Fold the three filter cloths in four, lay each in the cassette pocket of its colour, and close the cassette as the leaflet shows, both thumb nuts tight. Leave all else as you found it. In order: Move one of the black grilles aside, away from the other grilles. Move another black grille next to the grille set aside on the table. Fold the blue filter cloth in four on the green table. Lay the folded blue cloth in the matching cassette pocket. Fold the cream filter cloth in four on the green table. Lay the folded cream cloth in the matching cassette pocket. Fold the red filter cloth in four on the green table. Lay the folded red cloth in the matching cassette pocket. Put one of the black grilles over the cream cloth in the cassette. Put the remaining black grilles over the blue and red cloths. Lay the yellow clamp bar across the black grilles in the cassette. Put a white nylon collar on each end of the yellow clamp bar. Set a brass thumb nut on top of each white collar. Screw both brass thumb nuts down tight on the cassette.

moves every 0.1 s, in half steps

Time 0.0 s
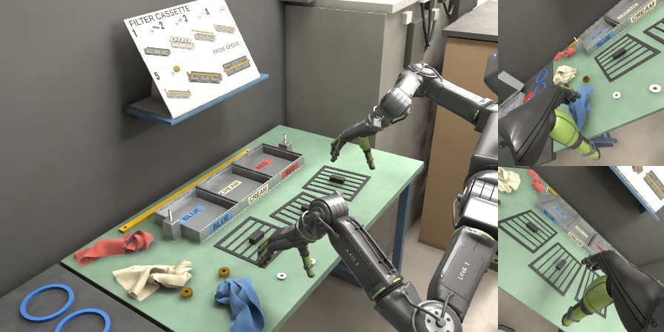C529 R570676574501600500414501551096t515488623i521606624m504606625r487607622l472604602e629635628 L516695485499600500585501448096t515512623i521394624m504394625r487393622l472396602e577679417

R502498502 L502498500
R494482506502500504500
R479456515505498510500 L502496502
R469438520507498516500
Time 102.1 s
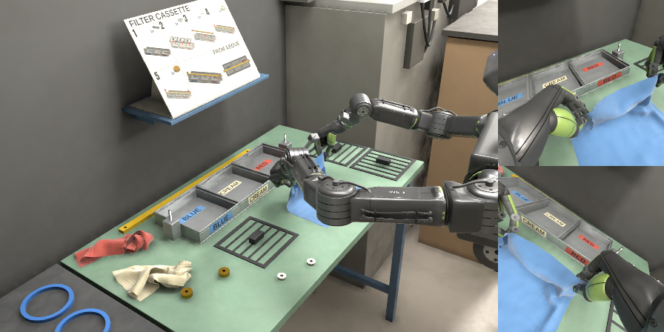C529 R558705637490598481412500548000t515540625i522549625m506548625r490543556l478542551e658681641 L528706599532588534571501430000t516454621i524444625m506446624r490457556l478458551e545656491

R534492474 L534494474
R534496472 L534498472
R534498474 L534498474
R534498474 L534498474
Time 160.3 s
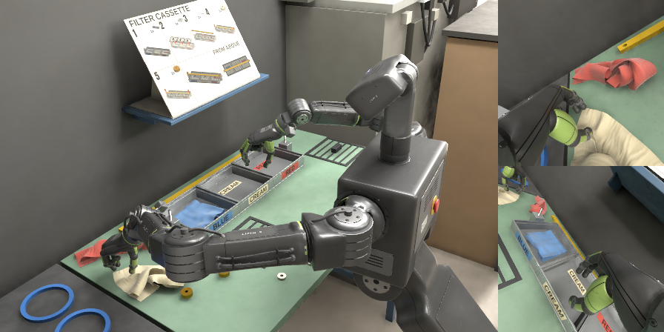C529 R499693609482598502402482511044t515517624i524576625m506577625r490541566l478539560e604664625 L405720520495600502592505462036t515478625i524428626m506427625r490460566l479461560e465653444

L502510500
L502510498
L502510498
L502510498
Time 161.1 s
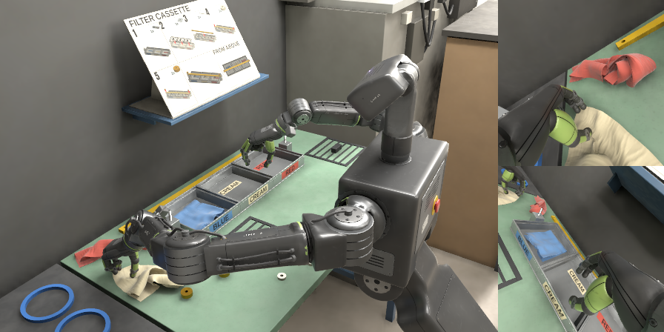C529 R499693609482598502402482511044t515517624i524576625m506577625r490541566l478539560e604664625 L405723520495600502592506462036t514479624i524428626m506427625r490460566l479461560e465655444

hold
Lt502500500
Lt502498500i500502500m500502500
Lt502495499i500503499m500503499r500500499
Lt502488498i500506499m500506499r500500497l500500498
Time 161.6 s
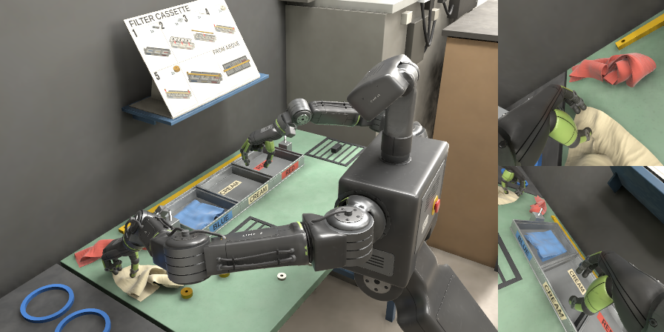C529 R499693609482598502402482511044t515517624i524576625m506577625r490541566l478539560e604664625 L405723520495600502592505462032t514477624i523430625m506429625r490460566l479461560e465655445

Lt502482496i499508498m500508497
Lr500500497l501500497
Lt501487497i499507499m500507498r500500497
Lt500496500i500504500m500503500l501499497
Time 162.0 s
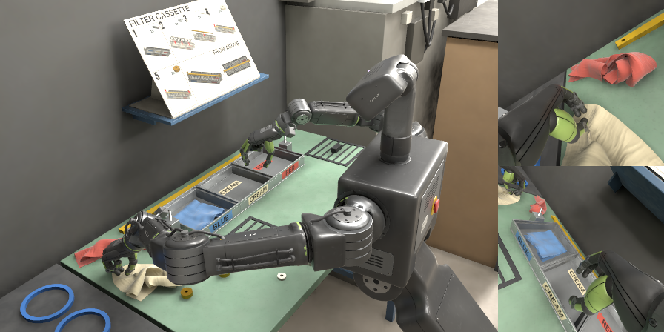C529 R499693609482598502402482511044t515517624i524576625m506577625r490541566l478539560e604664625 L405724520495600502592505462008t516460620i523438623m506437622r490460562l479461557e465655445

Lt499515504i501493502m500494503r500500502l500500502
Li502490502r500501503
Li502488502l500500503
Lt499511502i501492501r500500502l500500502
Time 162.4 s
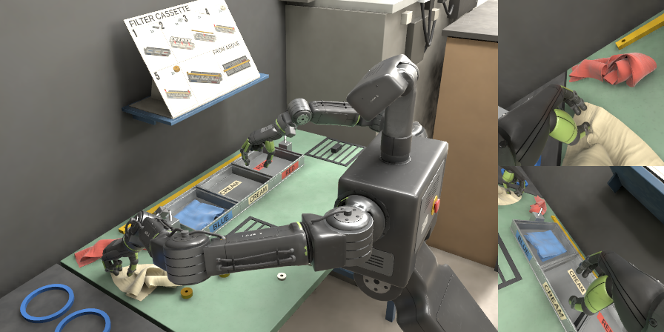C529 R499693609482598502402482511044t515517624i524576625m506577625r490541566l478539560e604664625 L405724520495600503592506462023t515469623i524430625m506432625r491461565l479461559e465655444

Lt499511502
L500498498500500500500t500511502
Lt500511502i500501500
Lt500509502i499504500
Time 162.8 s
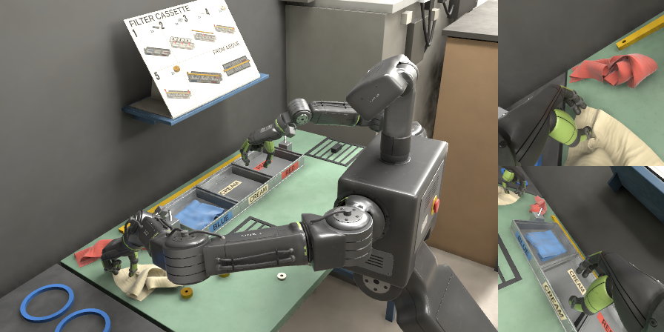C529 R499693609482598502402482511044t515517624i524576625m506577625r490541566l478539560e604664625 L404723520495600503592506462033t515476624i524426626m506431625r491460566l479461560e465655445

L504502498t500506501i499505500
Lt500504501
hold
Lt501501500
hold
L502506496t501500500i500499500
L502508498t501499500
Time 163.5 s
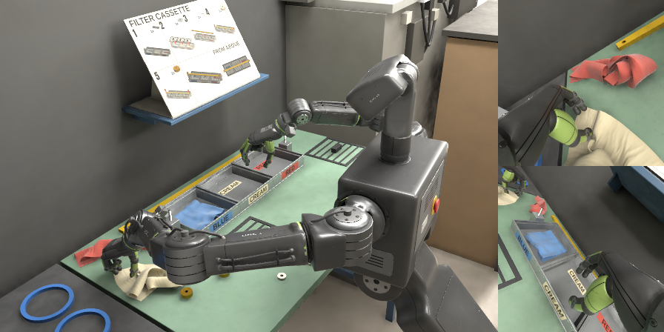C529 R499693609482598502402482511044t515517624i524576625m506577625r490541566l478539560e604664625 L404723520495600503592506462033t515479625i523431626m506431625r491460566l479461560e465655444

L502512498
L502514496t501498500
L502514496t501497500
Lt502497500
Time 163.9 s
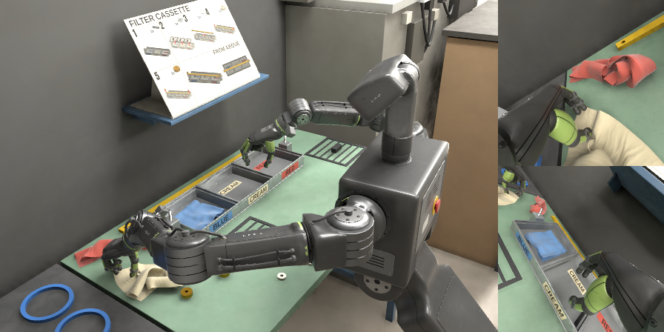C529 R499693609482598502402482511044t515517624i524576625m506577625r490541566l478539560e604664625 L405723520495600503592506462033t514479625i523430626m506431625r491460566l479461560e465655445

Lt502497500
Lt502496500
Lt502497500i500502500
Lt502492499i500504499m500503499l500500499
Lt502486497i500507498m500506498r500499498l500500498
Lt503478494i499510497m499510497r500500497l500500497
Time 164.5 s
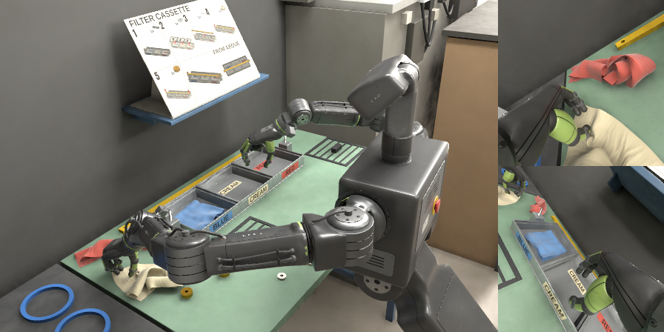C529 R499693609482598502402482511044t515517624i524576625m506577625r490541566l478539560e604664625 L405724520495600503592505462019t515470623i523436624m506435624r491460565l479461558e465655445

Lt503474492i499512497m499512496
Lt502485495i499508498m500508497r499500497l501499497
Lt500497500i500503500m500503500r499500497
Lt498519506i501489503m501490504r500499503l500501502
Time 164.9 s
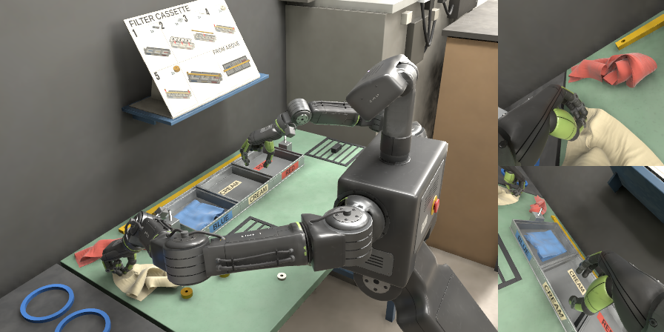C529 R499693609482598502402482511044t515517624i524576625m506577625r490541566l478539560e604664625 L404724520495600503592506462000t516454619i523443623m506444622r490460561l479460555e465656445

Li501487504r500499504
Li501486504
Lt499510503i501491503m500498501r500500502l500500502
Lt499509503i502493502m500500501
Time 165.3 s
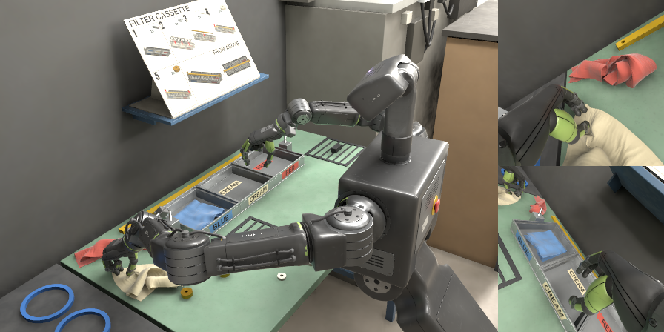C529 R499693609482598502402482511044t515517624i524576625m506577625r490541566l478539560e604664625 L404724520494600503592507462016t515466623i523436626m506435625r490459566l479461559e465655445

Lt499505502i501499501m500503500
Lt500495499i500505499m500504499r500500499l500499500
Lt501485496i498511497m499508497r500500497l501499498
Lt502482494i498512496m499508496
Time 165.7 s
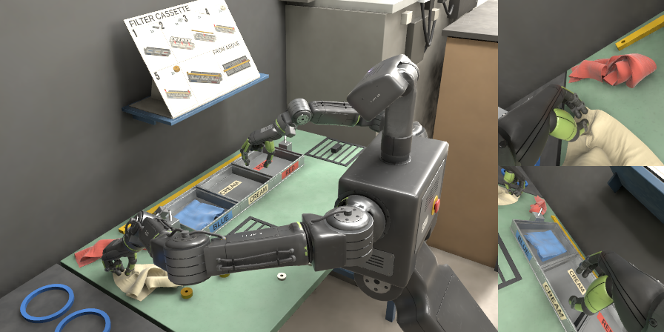C529 R499693609482598502402482511044t515517624i524576625m506577625r490541566l478539560e604664625 L404724520494600503592506462001t516458621i523441624m506441623r490459564l479460558e465655445

Lt502484494i499509497m500507497r500500497l501499497
Li500506499m500504499r500500497
Lt501498500i500503500m500501501r500500497l500500498
Lt499510504i501496502m500495503r500500504l500501503
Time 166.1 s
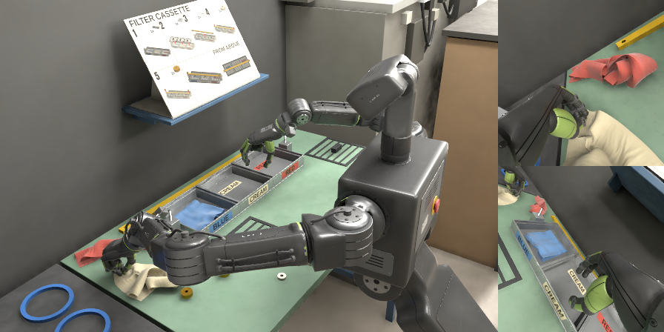C529 R499693609482598502402482511044t515517624i524576625m506577625r490541566l478539560e604664625 L404724520494600503592507462000t516454620i523444624m506445623r490460561l479460555e465656445

Lt500501501i500501500m500500501r500500502l500501502
Lt499506503i500498501m500498502r500500504l500501503
Lt500496499i500502500m500503499r499500500l500499500
Lt501488495i499505498m500506497r500500497l500499498
Lt502484493i499508497m500508496r500500497l501500497
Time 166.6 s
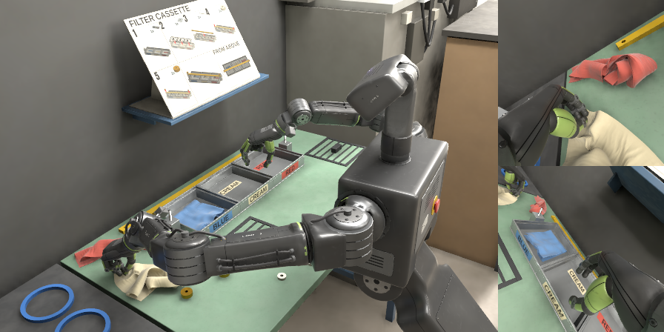C529 R499693609482598502402482511044t515517624i524576625m506577625r490541566l478539560e604664625 L404724520494600503592507462000t516456622i523445624m506444624r490460564l479460558e465655445

Lr500500497l501500498
Lt502487494m499506498r500500497l501499498
Lt500507502i500496501m500497502r500500504l500501504
Lt500499500i499500500m500500501r500500503l500501502
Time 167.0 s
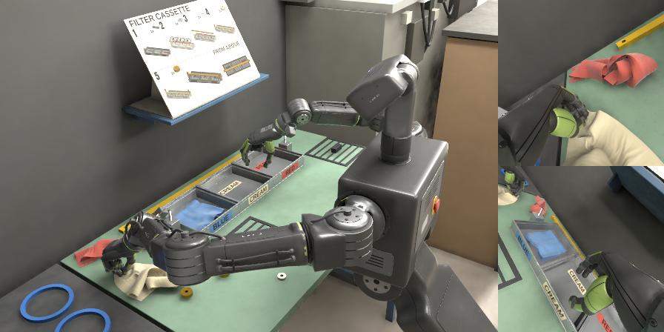C529 R499693609482598502402482511044t515517624i524576625m506577625r490541566l478539560e604664625 L404724520494600503592507462000t515455621i523445624m506446623r490460563l479461557e465656445

Lt500504503i500500502m501501502r500500505l500501504
Lt500503503i501500502
Lt500502502i501501501m500503501
Lt500499501i501503500m500504500
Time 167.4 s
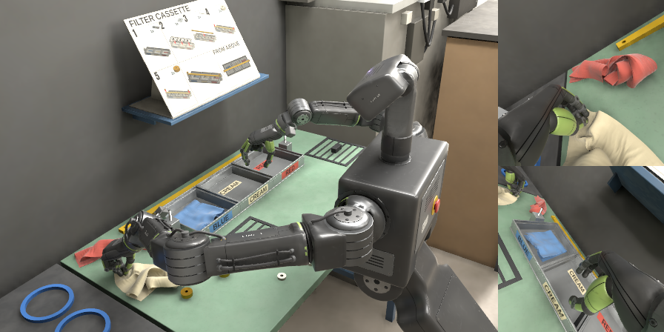C529 R499693609482598502402482511044t515517624i524576625m506577625r490541566l478539560e604664625 L404724520494600503592507462000t516456624i524446625m506448625r490460566l479461560e465655445

Lt499498501i500504500m500505500
Li500504500m500505500
Lt500497500i499505499m500504500
Li499505499m500502499
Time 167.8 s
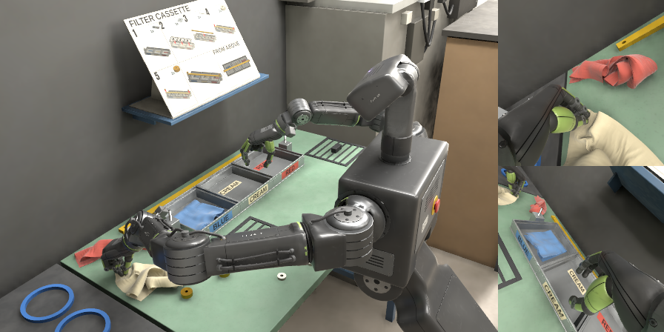C529 R499693609482598502402482511044t515517624i524576625m506577625r490541566l478539560e604664625 L404723520494600503592507462000t516456625i525448626m507451626r490460566l479461560e465655445

Lt501487495i497509497m499508496r500500499l500500499
Lt502476490i496513495m498513493r500500497l500500497
Lt503469485i495517493m497516491l501500497
Lr500500497
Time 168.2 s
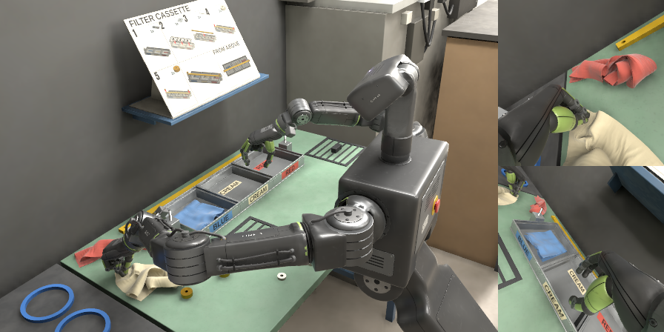C529 R499693609482598502402482511044t515517624i524576625m506577625r490541566l478539560e604664625 L404723520494600503592506462000t516454625i522448626m507454625r490460563l479461557e465655445

Lr500500497l501499497
Li499519492
Lr500500497
Li499519492r500500497l500500498
